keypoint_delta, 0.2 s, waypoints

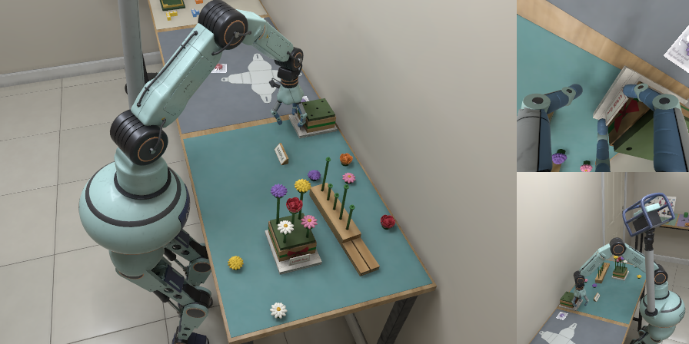R 115 1048 1276, 8 100 -5, 97 -7 23, 68, tips 0 -42 146, 36 21 147, -37 21 146. Base. Camera 1944, 0 72 69, 100 1 0

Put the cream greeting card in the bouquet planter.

R497504489520501519490498512t500499500i498499500m504499499 B501500500
